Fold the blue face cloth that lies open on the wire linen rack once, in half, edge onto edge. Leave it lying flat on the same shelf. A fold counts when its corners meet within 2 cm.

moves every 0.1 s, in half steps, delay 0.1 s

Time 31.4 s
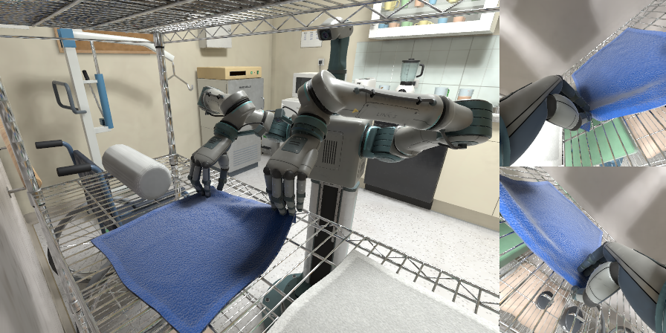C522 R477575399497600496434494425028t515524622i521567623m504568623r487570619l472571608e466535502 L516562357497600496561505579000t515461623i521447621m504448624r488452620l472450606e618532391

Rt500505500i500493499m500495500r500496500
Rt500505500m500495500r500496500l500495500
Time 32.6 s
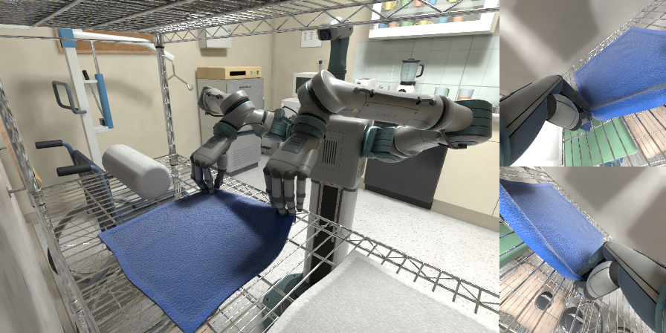C522 R477575398496600496434494425002t515535623i521554621m504552624r487555619l472554607e466534502 L516562357497600496562505579000t515461623i521447621m504448624r488452620l472450606e618532391

R483442487r500496500
R474434480t501511497i499496499m501495498r500494500
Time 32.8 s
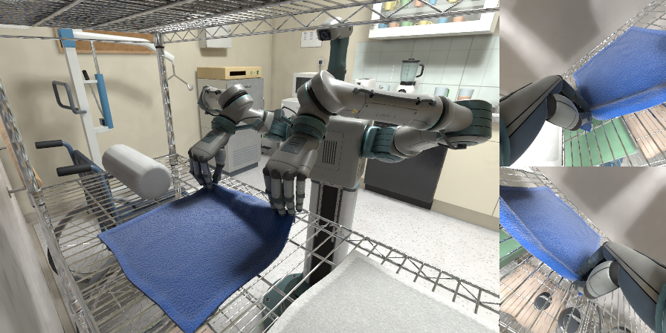C522 R475569398497600496434495425002t515535624i522552620m503551625r487553619l472551606e466534502 L516562357497600496562505579000t515461623i521447621m504448624r488452620l472450606e618532391

R483460487t502518494i499495498m501495497
R493486496t502522491i499492497m501493496
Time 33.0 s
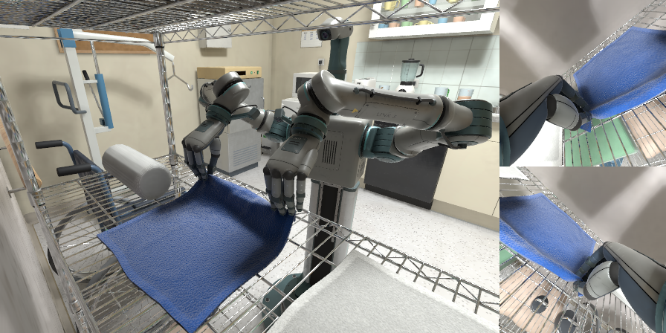C522 R473563396496600496434494425001t515535624i521552620m504550625r487549619l472550606e467532500 L516562357497600496561505579000t515461623i521447621m504448624r488452620l472450606e617532391

hold
Rt502520492
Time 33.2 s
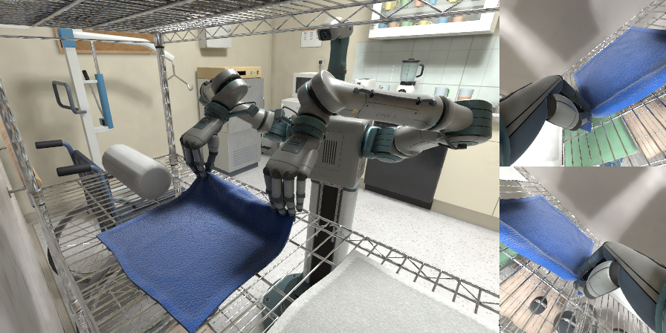C522 R472562395496600496434495425000t515536623i522553620m504551624r487548619l473550606e468531500 L516562357497600496561505579000t515461623i521447621m504448624r488452620l472450606e618532391

R500500500
R497498497 L499498498499500502500
R486484484492500506500 L487484486491500508500
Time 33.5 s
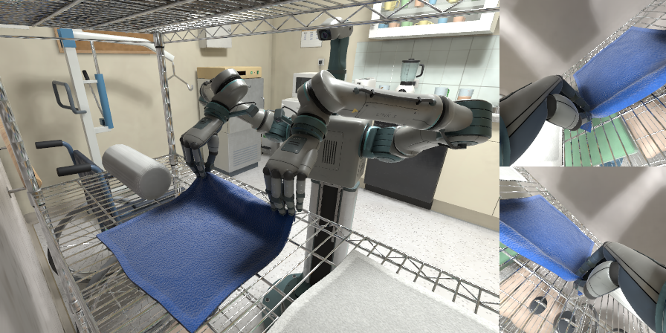C522 R472562396496600496434494425000t515537623i522552620m504551624r487547619l473550606e468531500 L516562357497600496562505579000t515461623i521447621m504448624r488452620l472450606e618532391

R472470467484500514500 L475470472484502514500
R456468450478500519500 L462470458479504517500
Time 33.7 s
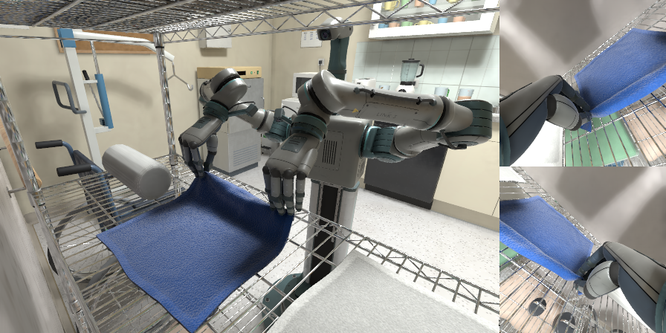C522 R471561394495600494434492425000t515537623i522552620m504551624r487547619l473550606e468531500 L515561355495600493561509579000t515461623i521447621m504448624r488452620l472450606e617532391

R447478439478500521500 L455478448476504518500
R441494431476500520500 L449494440476502520500
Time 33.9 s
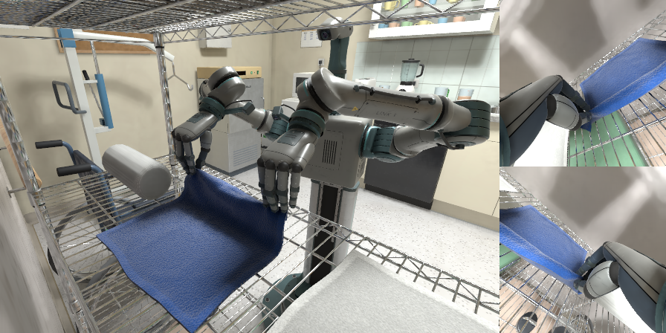C522 R466557389488598486435481426000t515537623i522553620m504551624r487547619l473550606e468531498 L511557351488598486562518577000t515461623i521447621m504448624r488452620l472450606e616533391

R439510431476500520500e494532471 L447510439475502522500e475536485
R440526433475498522500 L448528442475504522500
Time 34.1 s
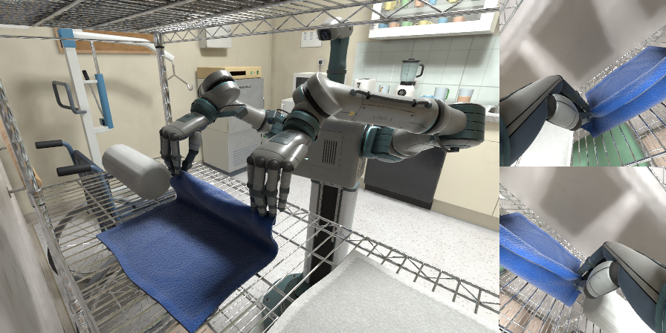C522 R460555381481596478437471428000t515537623i522553621m504551624r487547619l473550606e469532495 L505555344481596477561529574000t515461623i521447621m504448624r488452620l472450606e613534390

R445538437476498520500 L451538445476504520500
R452544443484500512500 L458544451484502512500
